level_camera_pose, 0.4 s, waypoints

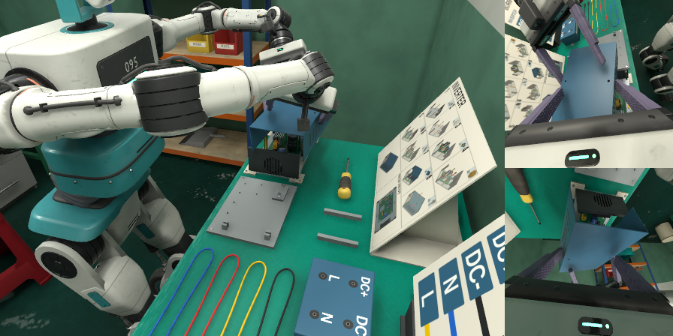R 105 389 813, -1 66 75, -96 -23 19, 128. L 95 390 873, 10 71 -70, -92 33 20, 128. Base. Camera 579, -1 57 82, 100 3 0
R526597453499566575404477519128 L524598468510571430408533520128 B500500500

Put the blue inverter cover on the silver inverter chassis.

R524597455495566575404475516128 L525597468513570429408535518128 B500500505
